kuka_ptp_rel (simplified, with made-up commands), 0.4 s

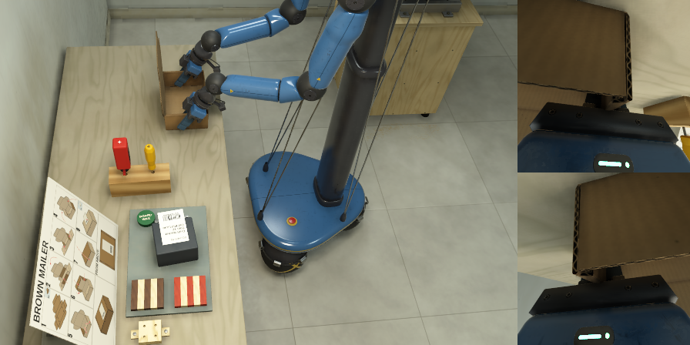R joints -12 1 84 -10 -53 18, 542 -147 25, 55 -2 -84, 4 100 0, 13. L joints -21 5 79 -12 -53 23, 549 78 25, 54 -2 -84, 4 100 0, 13. Torso joints 835. Base. Camera 608 1436 1463, -16 -60 -78, -98 17 7

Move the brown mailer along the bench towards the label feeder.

R: PTP_REL {A1 -1.33, A2 -1.94, A3 8.07, A4 1.53, A5 -5.41, A6 -3.34}
R: GRIP(8.7)
L: PTP_REL {A1 -0.84, A2 -3.87, A3 8.96, A4 -2.74, A5 -5.77, A6 4.95}
L: GRIP(9.2)
SET_torso({t1 1.2})
